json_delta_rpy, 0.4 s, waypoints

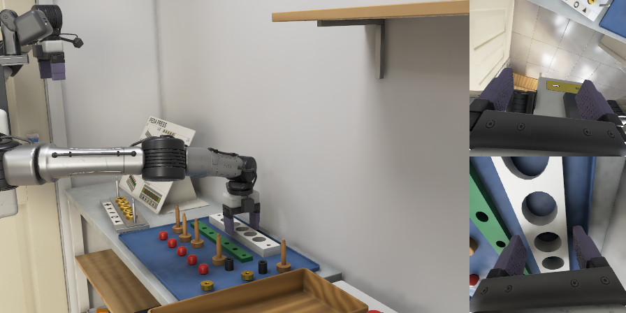R 638 -362 35, 0 0 -100, 99 -15 0, 70. L 309 140 468, 0 0 -100, 0 -100 0, 94. Base. Camera -292 -1592 596, 58 78 -22, 80 -60 -3

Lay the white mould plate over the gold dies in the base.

{"right": {"position": {"x": 0.0, "y": 0.0, "z": -10.0}}, "left": {"position": {"x": 0.3, "y": -0.7, "z": -0.2}}, "base": {"forward": -0.7, "left": 0.1, "turn_left": 0.0}}
